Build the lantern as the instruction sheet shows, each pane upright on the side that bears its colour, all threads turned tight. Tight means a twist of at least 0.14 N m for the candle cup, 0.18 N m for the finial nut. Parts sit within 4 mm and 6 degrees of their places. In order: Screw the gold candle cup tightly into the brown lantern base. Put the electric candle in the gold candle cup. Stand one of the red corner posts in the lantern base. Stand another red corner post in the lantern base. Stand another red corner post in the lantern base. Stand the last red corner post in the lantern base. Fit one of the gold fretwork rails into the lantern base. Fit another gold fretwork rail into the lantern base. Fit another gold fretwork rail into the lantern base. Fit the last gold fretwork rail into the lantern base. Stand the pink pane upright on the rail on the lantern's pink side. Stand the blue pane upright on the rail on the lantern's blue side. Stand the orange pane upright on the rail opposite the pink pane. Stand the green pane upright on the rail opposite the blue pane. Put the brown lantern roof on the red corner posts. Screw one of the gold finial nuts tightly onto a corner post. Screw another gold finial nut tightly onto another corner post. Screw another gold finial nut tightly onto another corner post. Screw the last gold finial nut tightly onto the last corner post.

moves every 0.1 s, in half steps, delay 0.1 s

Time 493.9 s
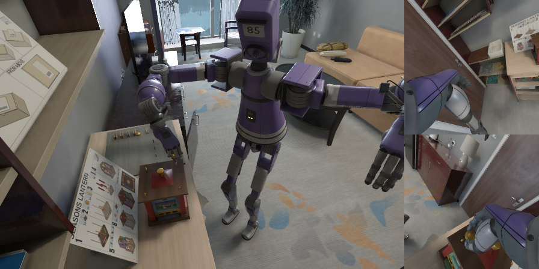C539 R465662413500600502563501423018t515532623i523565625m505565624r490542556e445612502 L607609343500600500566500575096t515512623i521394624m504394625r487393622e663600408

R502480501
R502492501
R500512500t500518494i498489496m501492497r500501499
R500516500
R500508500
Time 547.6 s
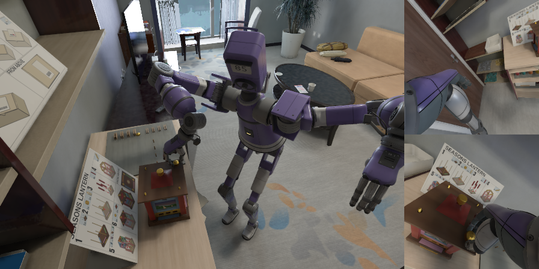C539 R466672413505600500400505499017t511530624i523562625m506562625r490540561e452601473 L607632343500600500566500575096t515512623i521394624m504394625r487393622e660617415

R499500502500572500500t509529489i498488496
R499500502500572500500t511527490i498490497m499487495r500501497
R499500502500564500500t512525491i499491497m498488495
R500500500500552500500t513523492r500501498
R500500500502532501500t514522493i498492497m499488495r500501499
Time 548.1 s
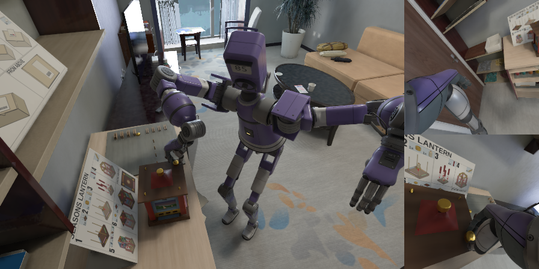C539 R466672413504600497417505556016t508531624i524561625m506562625r490541557e456602464 L607632343500600500566500575096t515512623i521394624m504394625r487393622e660617415

Rt515520493m500492496r500501499
Rm500493497r500502499
Rt516520494i497490497m500493497
Rt513516496i498492498m500494498
Rt504505499i499497499m500498499r500499500
Rt500499500i500501500m500501500
Ri500501500
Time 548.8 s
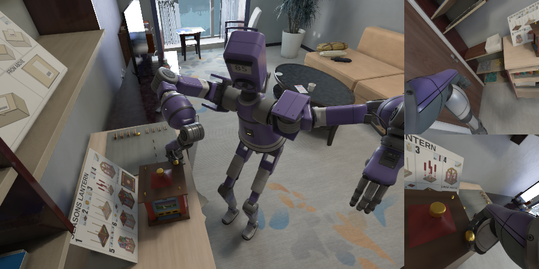C539 R466672413503600498423504564018t507529624i525564625m505561625r490542556e457602463 L607632343500600500566500575096t515512623i521394624m504394625r487393622e660617415

Rt501499500i500502500m500502500
Rt501498500i500503500m500502500
Rt503494500i500506500m500507500r500499502
Rt506494500m501508500r500499505
Rt507496500i499504500m501507500r500498507
Rt505499500m501502500r500498506
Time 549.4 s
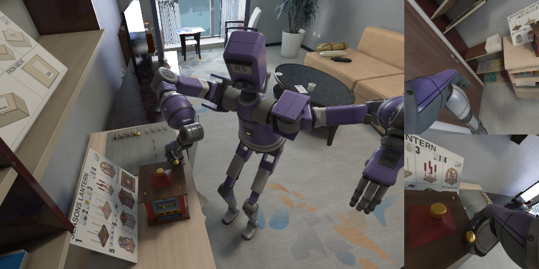C539 R465672413503600498423504564031t511523624i525569625m506569625r490541559e457602463 L607632343500600500566500575096t515512623i521394624m504394625r487393622e660617415

Rr500499505
hold
Rr500501502
hold
Rt500501501r500500501
hold
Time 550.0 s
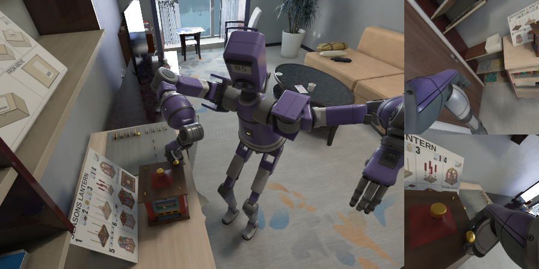C539 R465672413503600498423504563031t515524625i524570625m507570625r490540566e457602463 L607632343500600500566500575096t515512623i521394624m504394625r487393622e660617415

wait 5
R500498500
hold
hold
Ri500499500
hold
hold
hold
R500500500498494499500
R500500500498470499500e497490514
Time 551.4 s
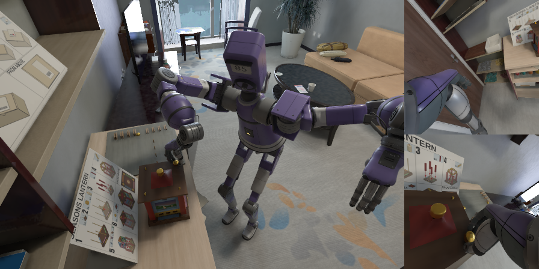C539 R465672413503600498423504563031t515524625i524570625m507570625r490540566e456602463 L607632343500600500566500575096t515512623i521394624m504394625r487393622e660617415

R500500500500442500500
R500500500500418500500
R501500498500406500500
R498500499500410500500e472500560
R500500500500426500500
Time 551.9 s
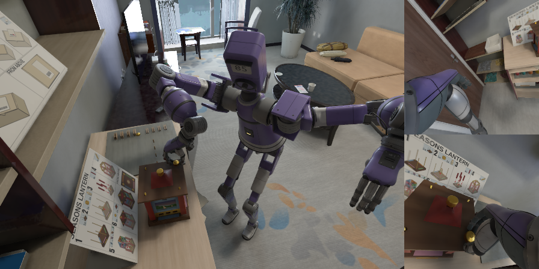C539 R465672413504600500400504505031t515524625i524570625m507570625r490540566e451601475 L607632343500600500566500575096t515512623i521394624m504394625r487393622e660617415

R500500500500456500500
hold
hold
hold
hold
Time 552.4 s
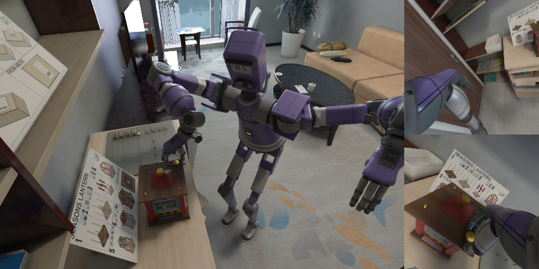C539 R465672413504600501403504478031t515524625i524570625m507570625r490540566e449601479 L607632343500600500566500575096t515512623i521394624m504394625r487393622e660617415

R500500500t500504499i500498500m500498500
Rt500506499i500493500m500492500
R501500498500502500500t500505500i500490500m500490500
Rt500499500i500496500m500496500
Ri500496500m500501500
R500500500501502498500t502514496i499495498m499494497r500500499
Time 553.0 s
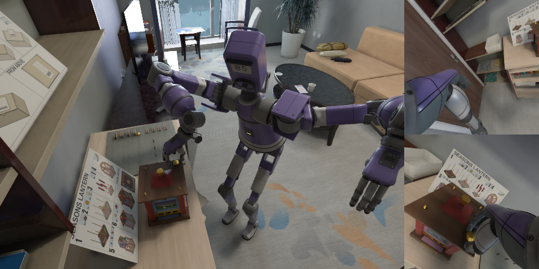C539 R465672412504600501402504479022t514526624i524563625m507564626r490540566e450601479 L607632343500600500566500575096t515512623i521394624m504394625r487393622e660617415

Rt503529490i498488495m499486494r500500497
R500500500500506500500t503530489i498487495m499485494
R500500500499522502500t503526491i498489496m499487495r500500497
R500500500500540500500i498489496r500500497
R500500500500556500500e522490462
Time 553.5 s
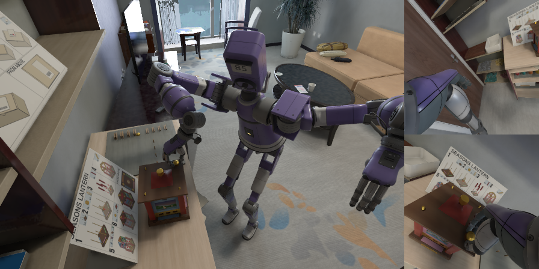C539 R466672412504600501401504490017t514530624i524561625m505563625r490540563e451601475 L607632343500600500566500575096t515512623i521394624m504394625r487393622e660617415

R499500502500566500500r500500497
R499498502500572500500t508528489i497487495m500486493r500501497
R498500504502572501500t510530488i497487495m500484493
R500500504502566501500t512531487i497486495m500483492r500501497
R500498504500552500500t513530488i497487495r500501498
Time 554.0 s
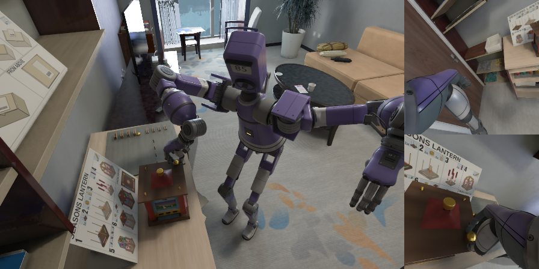C539 R465672412504600498412504548015t508531623i525559624m505563625r490541558e456602465 L607632342500600500566500575096t515512623i521394624m504394625r487393622e660617415

R500498504500532500500t514528489i496488496m501484493
Rt515527490i496489496m501485493r500501499
Rt515526490i496490496r500501499
Rt515524491m499487494
Rt510518495i498491497m499492497
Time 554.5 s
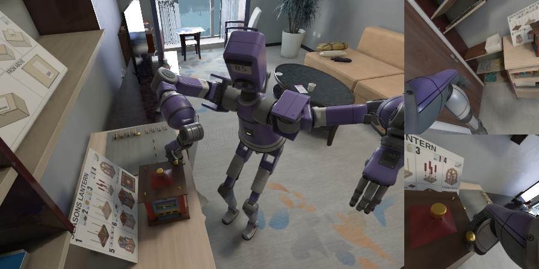C539 R465672413503600498423504563016t510530624i524561625m507562625r490543556e456602463 L607632343500600500566500575096t515512623i521394624m504394625r487393622e660617415

R499500497t503506499i500496499m500497499
Rt499500500i501500500m500501500
Rt499499500i500501500m500501500
Rt500499500i500502500m500502500
Rt501498500i499502500m500502500
Rt502495500i500506500m500506500r500499502
Rt504495500i500506500m500507500r500499505
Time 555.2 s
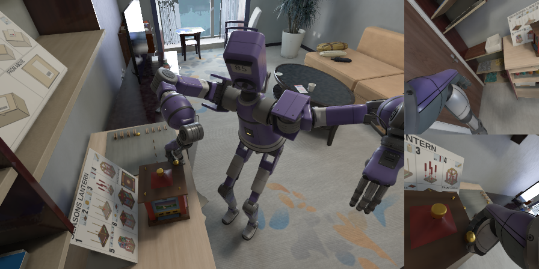C539 R465672412503600497423504564024t509526624i524565625m507566625r490543556e456602463 L607632343500600500566500575096t515512623i521394624m504394625r487393622e660617415

Rt504497500m500504500r500498507
Rt504499500r500498506
Rr500499505
hold
Rr500500502
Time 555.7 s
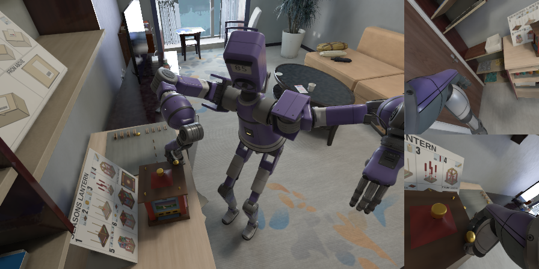C539 R465672412503600497423504564032t514523624i524570625m507570625r490540565e456602463 L607632343500600500566500575096t515512623i521394624m504394625r487393622e660617415

hold
Rr500500501
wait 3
R500500500500494500500
R500500500500470500500e497490514
R500500500500442500500
R500500500500418500500
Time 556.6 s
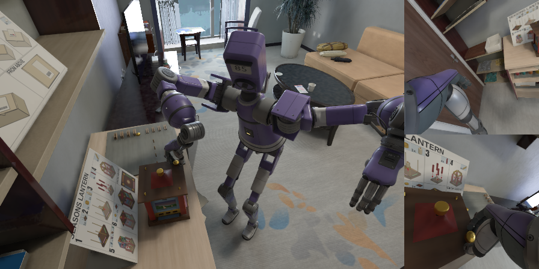C539 R465672412504600498411504545032t514523624i524570625m507570625r490540566e456601466 L607632342500600500566500575096t515512623i521394624m504394625r487393622e660617415

R498500499501406498500e474496556
R498500499500410500500
R501500498498426499500
R503498499498458499500
R500500500500484500500
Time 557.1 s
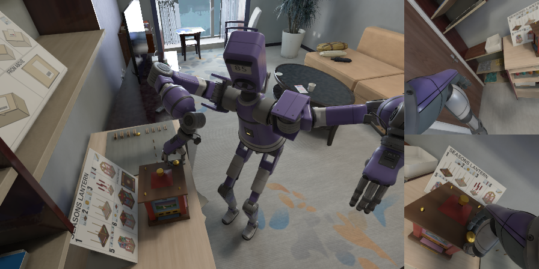C539 R465672412505600501402505479032t514523624i524570625m507570625r490540566e449602479 L607632343500600500566500575096t515512623i521394624m504394625r487393622e660617415

hold
hold
hold
Rt501502500i500497500m500497500
R500500500500502500500t501507500i500492500m500492500
Rt501511500i500495500m500490500
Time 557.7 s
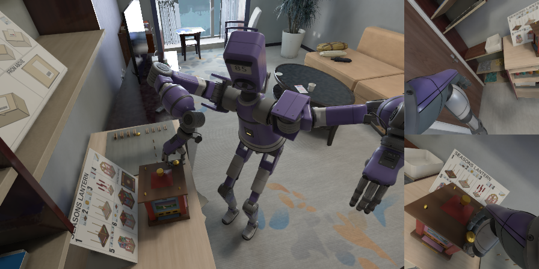C539 R465672412504600501402504478027t515525624i524567625m507567625r490540566e449602479 L607632343500600500566500575096t515512623i521394624m504394625r487393622e660617415

R500500500500502500500i500495500m500495500
Rt501500500i499499500m499500500
R498500499500502500500t501513496i498492498m499493497r500500499
Rt503527489i498486495m499486493r500500497
R500500500500506500500t503532487i498485494m499485492
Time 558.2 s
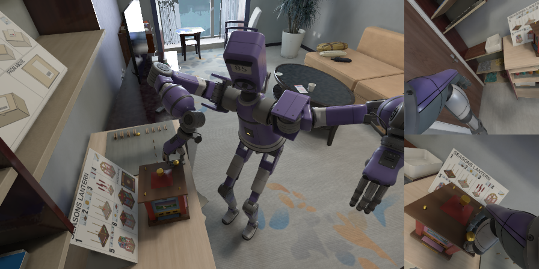C539 R465672412504600501402505480019t515528624i523562625m506562625r490540565e449602479 L607632343500600500566500575096t515512623i521394624m504394625r487393622e660617415

R499500502500522500500t503527490i498488496m500488495r500500497
R497500501500540500500t503525491i498489496m500489495r500500497e518490469
R497500501500556500500t503526490
R499500502500566500500t503528489i498489496m499487494r500500497
R500500504502570501500t503530488i498489496m498485493r500501497
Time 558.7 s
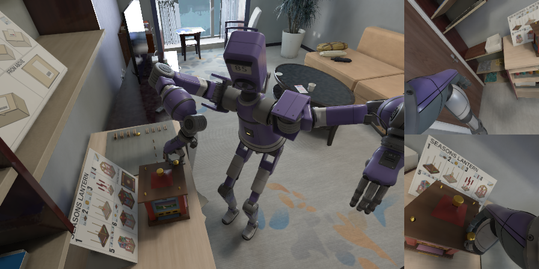C539 R465672412505600499402505518017t514530624i524559624m507564625r490540561e453601471 L607633342500600500566500575096t515512623i521394624m504394625r487393622e660617415

R500500504503570499500t505530487m498483492
R501498507501566498500i498491496r500501497e516504468
R501498507500554500500t509528488
R501498507502532501500t511526490m500484493r500501498
hold
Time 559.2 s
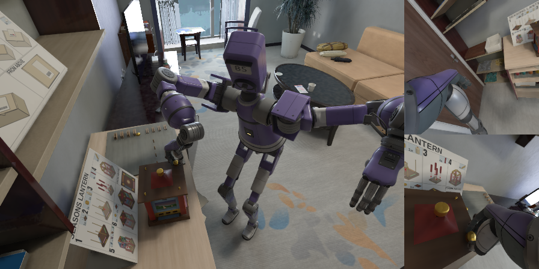C539 R465672412503600497422504562015t507531623i525558624m505564625r490542556e457602463 L607633342500600500566500575096t515512623i521394624m504394625r487393622e660617415

R502498505t514525491i497492497r500502499
Rt515525491
Rt512519494i498494498m500488495
Rt504507499i499498500m500496499r500499500
Rt499500500i500500499m500501500
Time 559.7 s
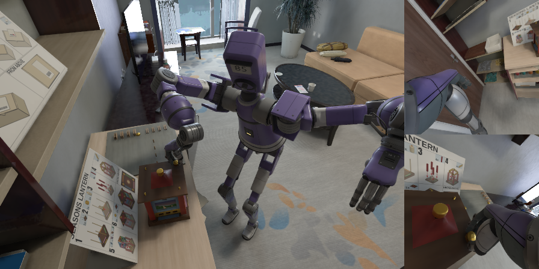C539 R465672412503600498422504563016t508530623i525559624m506564625r490543555e457602463 L607632342500600500566500575096t515512623i521394624m504394625r487393622e660617415

Rt499499500i500501500m500501500
Rt500499499i500501499m500502499
Rt500499499i500501500m500503500
Rt501495500i500505500m500506500r500499502
Rt504495501i499507501m500504501r500499505
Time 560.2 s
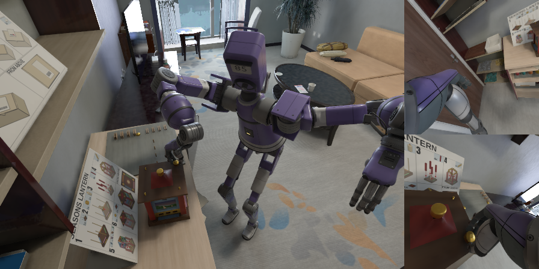C539 R465672413504600498423504563023t508527623i526563624m506568625r490542556e457602463 L607632343500600500566500575096t515512623i521394624m504394625r487393622e660617415

Rt505496501i498507500r500499505
Rt505499501i498504501m501500500r500499506
Rr500499505
Rt502501501r500499505
hold
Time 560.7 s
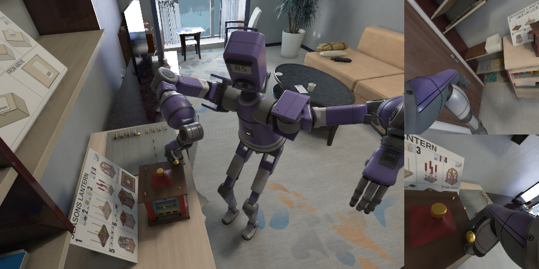C539 R465672413504600498423504563031t514524624i524570626m506570625r490540564e457602463 L607632343500600500566500575096t515512623i521394624m504394625r487393622e660617415

Rt501500500
hold
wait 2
R500500500500496500500
R500500500500474500500
R498500499498448499500
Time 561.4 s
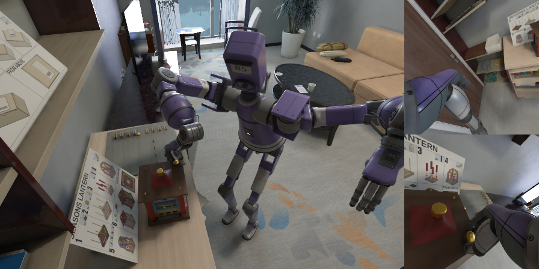C539 R465672413504600498418504557031t515524624i524570626m507570625r490540566e456602464 L607632343500600500566500575096t515512623i521394624m504394625r487393622e660617415

R498500499498426499500e483492538
R500500500500414500500
R500500500500410500500
R501500498498410499500e471504566
R501500498500418500500
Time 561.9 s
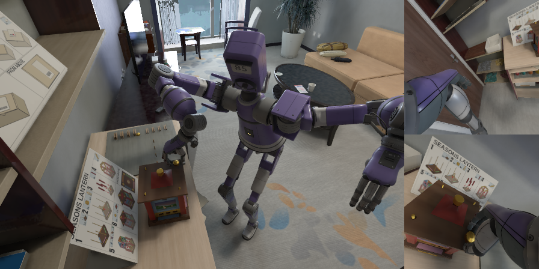C539 R465672412505600501401505485031t515524624i524570626m507570625r490540566e450602477 L607632343500600500566500575096t515512623i521394624m504394625r487393622e660617415

R500500500500434500500
R500500500500462500500
hold
R501500498500498500500
hold
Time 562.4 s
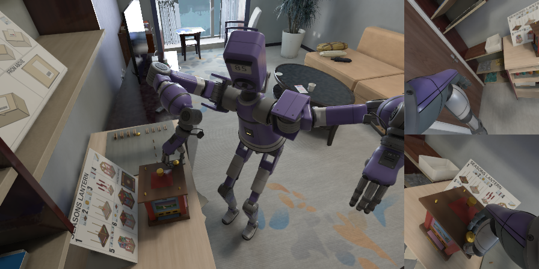C539 R465672412504600502411504455031t515524624i524570626m507570625r490540566e447603485 L607632343500600500566500575096t515512623i521394624m504394625r487393622e660617415

R500500500
hold
Rt500503500i500496500m500497500
Rt500508500i500494500m500495500
Rt500510500i500494500
R500500500500502500500t500501500i500494500m500495500
Rt501498500i500495500m500495500
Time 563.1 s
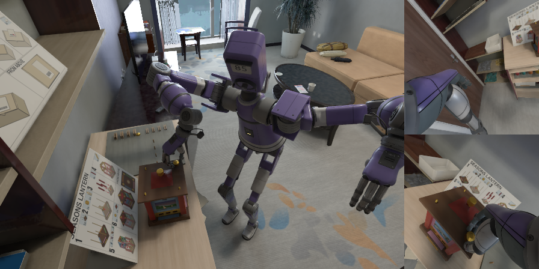C539 R466672412504600502411505456022t514528625i524564626m507565625r490540566e447603484 L607632343500600500566500575096t515512623i521394624m504394625r487393622e660617415

Rt501508498i499496499m500496499
Rt503525492i498491496m499491496r500501498
R501500503500502500500t504538485i498485494m499486493r500500497
R499500502500506500500t504537484i498484494m499485493
R497500501500522500500m499485493r500500497
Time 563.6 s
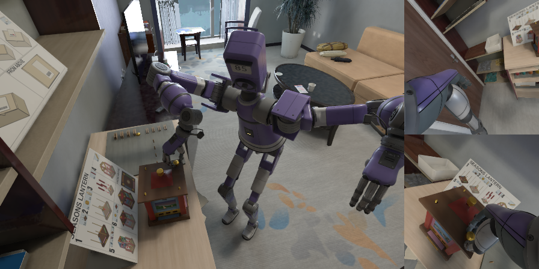C539 R466672412504600502410504457017t515530624i524562625m506563625r490540564e447603484 L607632343500600500566500575096t515512623i521394624m504394625r487393622e660617415

R496500498500540500500t504533486r500500497e517486466
R496500498500550500500t504531487i496486495m500487494
R497500501500546500500t507529488i497487495m500488494r500500497
R496500503500532500500t509526490i497490496m500489495
Rt511524492r500501497
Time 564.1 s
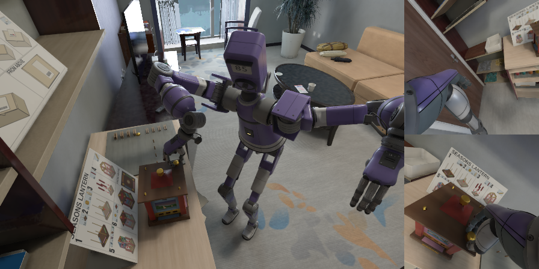C539 R466672412505600500401505489016t509531624i525560625m506563625r490540560e451601476 L607632342500600500566500575096t515512623i521394624m504394625r487393622e660617415

Rt512523493i497491497m500490496
Rt511522493r500501498
R497500501500504500500m500492497
R498500499500516500500r500501499
R498500499500530500500
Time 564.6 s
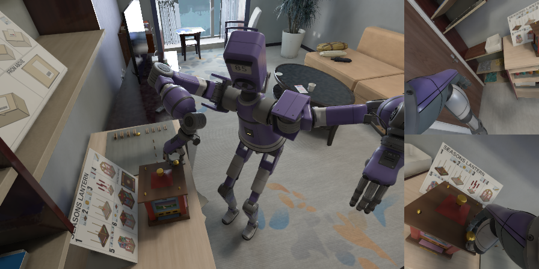C539 R465672413505600500400505493017t511530624i524562625m506562625r490542557e451601475 L607632343500600500566500575096t515512623i521394624m504394625r487393622e660617415

R498500499502538501500t511524492i498489496m500491497r500501499
R498500499500538500500
R498500499500526500500
Rt514524492i497489496m500491496
hold
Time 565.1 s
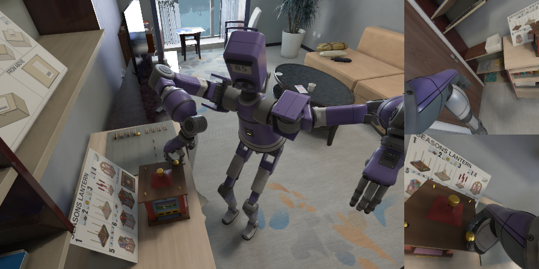C539 R465672413504600499402504519016t509530624i525561625m506561625r490543556e453602471 L607632343500600500566500575096t515512623i521394624m504394625r487393622e660617415

Rt515523492m500493497
R499500497500504500500
R499500497500518500500t516523492m500494497e508496488
R499500497500532500500
R499500497500538500500
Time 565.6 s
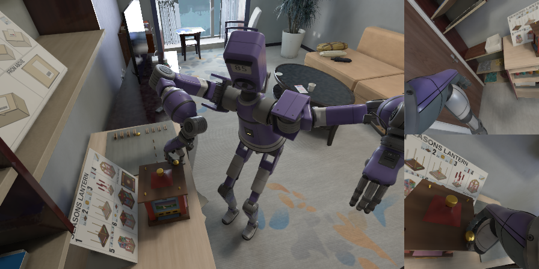C539 R466672413504600499405505530017t509530624i525562625m506561624r490543556e454601469 L607632343500600500566500575096t515512623i521394624m504394625r487393622e660617415

R497500496500536500500t517524492i497487495
R498500499500526500500t508525491i497486495m499491496
Rt508527490m499489496
Rt497522491i497487495m500488495
Rt495521492
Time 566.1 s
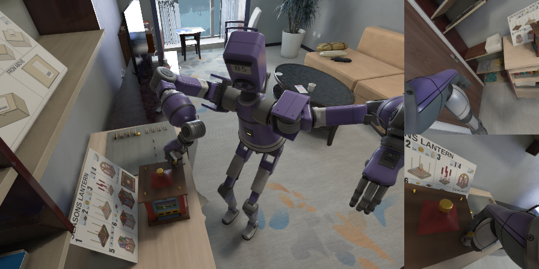C539 R465672412504600498411505546013t526534624i524560625m505563625r490543556e455602466 L607632342500600500566500575096t515512623i521394624m504394625r487393622e660617415

Rt496516495i498491497m500491497
Rt499506498i499497499m500497499
Rt501500500i500501500m499500500
Rt501499500i500501500m500501500
Rt500499500i500502500m500502500
Rt499498500i500501500m500503500
R501500503t497494500i500505500m500506500r500499502
Rt492492500i500507500m501505500r500499505
Rt490492500i500507500r500499506
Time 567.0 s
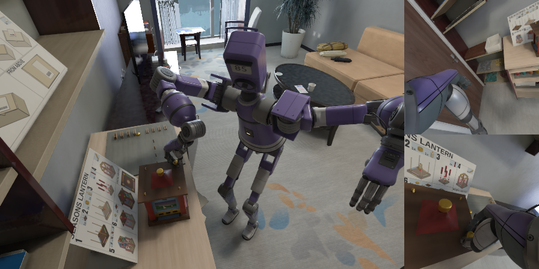C539 R465672413504600498411505546023t525529624i524565625m505568625r490542557e455602466 L607632343500600500566500575096t515512623i521394624m504394625r487393622e660617415

Rt492496500i500503500r500499506
Rr500499505
Rr500499504
hold
hold
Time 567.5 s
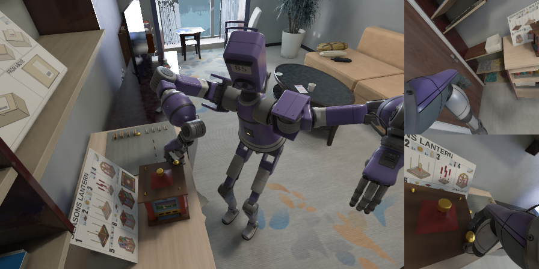C539 R465672413504600498411505546031t516523624i524570625m506570625r490540565e455602466 L607632343500600500566500575096t515512623i521394624m504394625r487393622e660617415

Rt499501500
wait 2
R500482500t500496500i500504500m501504500
R498462504500498500500
R486442520500490500500e498470539
R471434539500482500500e488468568
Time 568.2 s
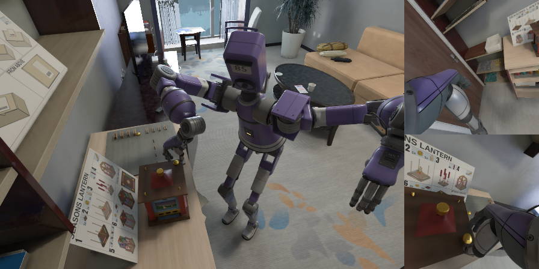C539 R464665414504600498410505544038t515520624i524573625m507573625r490540566e455599470 L607632342500600500566500575096t515512623i521394624m504394625r487393622e660617415

R455450563500474500500e472484596
R444480580500466500500e460508616
R441510587500462500500e459526627
R438526588500460500500e464542634
R441534587500460500500e468568634
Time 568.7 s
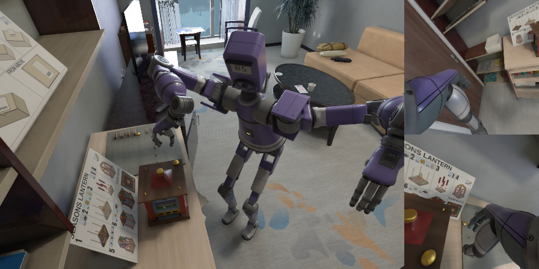C539 R450661434505600499401505515039t515520624i524574625m507574625r490540566e446601500 L607632343500600500566500575096t515512623i521394624m504394625r487393622e660617415

R441534587500462500500e476592638
R441536587502462501500e491608639
R438536588502462501500e512612640
R437536589500462500500e535610636
R437534589500462500500
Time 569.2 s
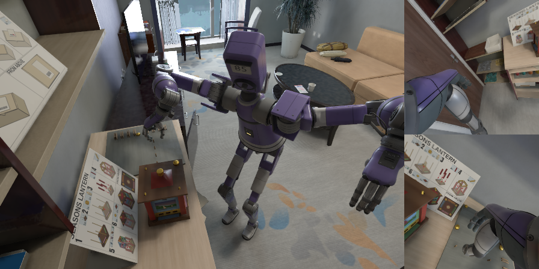C539 R434670457505600501402505480039t515520624i524574625m507574625r490540566e446628536 L607632343500600500566501575096t515512623i521394624m504394625r487393622e660617415

R439536590502462501500
R439536590502460501500
R441536587500460500500e573570573
R438536588500460500500e571562563
R439534586500462500500e559550543
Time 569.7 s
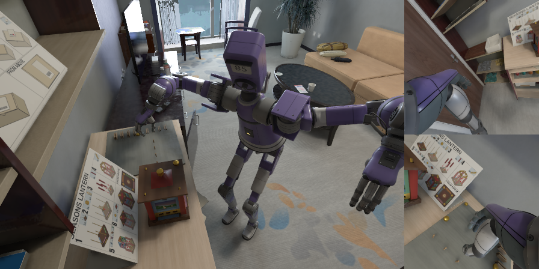C539 R418680480505600503415505447039t515520624i524574625m507574625r490540566e465648560 L607632343500600500566500575096t515512623i521394624m504394625r487393622e660617415

R438534588499462502500
R442536585499460502500
R440538588502460501500e518516509
R441536587502462501500e504504502
R439540586502460501500e494486499
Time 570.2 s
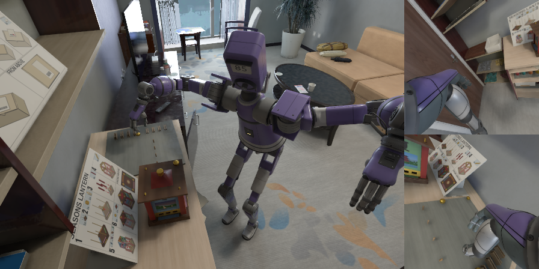C539 R403689503504600503439505421039t515520624i524574625m507574625r490540566e472653564 L607632343500600500566500575096t515512623i521394624m504394625r487393622e660617415

R440546584501460503500e480482490
R445554578501464503500e471488481
R456566565502472501500e466482478
R466574550502478501500e467480477
R480564530
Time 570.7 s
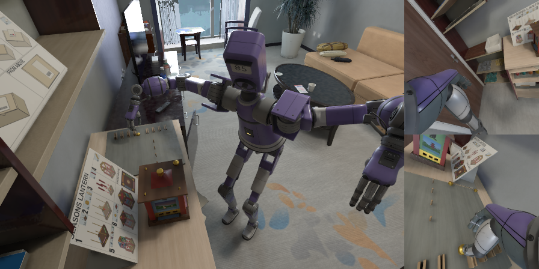C539 R390705521503600504464505407039t515520624i524574625m507574625r490540566e465649560 L607633343500600500566500575096t515512623i521394624m504394625r487393622e660617415

R489544513501494503500
R498522504
R500506500
hold
hold
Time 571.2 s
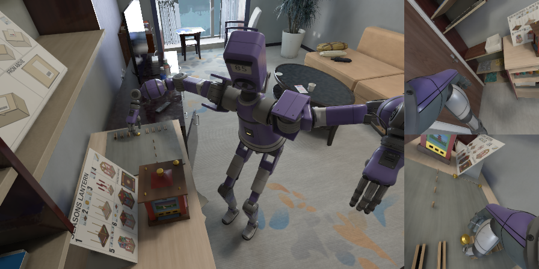C539 R388711523501600505466505406039t515520624i524574625m507574625r490540566e463648558 L607632343500600500566500575096t515512623i521394624m504394625r487393622e660617415

hold
R499502497e496492498
R497506496498500499500e491486496
R497512496
R499518497
R501522498
